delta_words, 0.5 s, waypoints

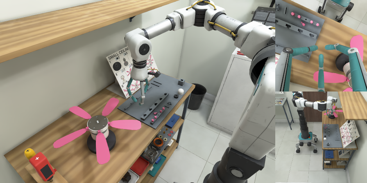R 6 570 656, -1 100 -1, -70 -1 -72, 24, tips 0 -18 199, 17 10 200, -15 9 200. Base. Camera 1544, 0 61 79, 100 0 0

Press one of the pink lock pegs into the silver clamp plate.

R right 115 down 81 away 71 ccw 7 close 4t500502500i496498500m501500500 B500500500
